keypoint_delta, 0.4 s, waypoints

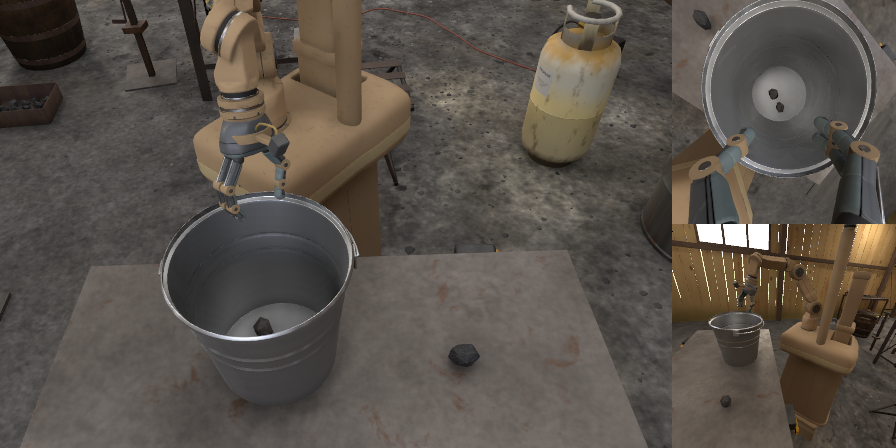R -131 526 565, 4 96 -28, -74 -16 -66, 59, tips 0 -37 122, 10 36 123, -10 36 123. Camera 1642, -3 71 70, 100 4 0

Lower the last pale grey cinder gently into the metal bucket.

R498480504513503508489497488t500492500i500508500m500508500
